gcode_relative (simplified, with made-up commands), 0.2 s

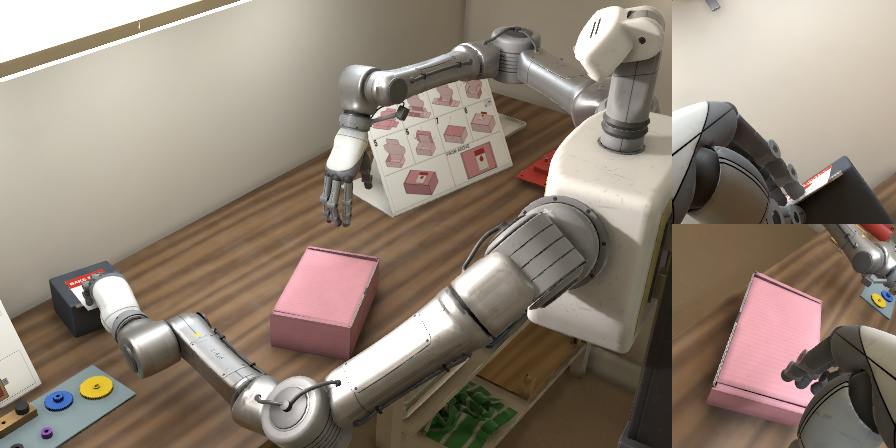R 569 -122 171, -7 -21 -98, -2 98 -21, 104, tips 9 -10 133, 24 109 136, 7 112 136, -11 113 131. L 849 311 81, 73 -30 -62, -57 23 -79, 4, tips 17 -39 134, 25 -58 136, 6 -60 135, -11 -56 131. Base. Camera -210 1238 1063, 44 -73 -52, -85 -53 2

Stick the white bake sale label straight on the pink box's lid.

T1 G91 G1 X0.0 Y0.0 Z0.0 A0.0 B0.0 C0.0 S103.2
T2 G91 G1 X0.0 Y0.0 Z0.0 A0.0 B0.0 C0.0 S0.0
T2 M100 (thumb) 0.2 -1.0 -0.3
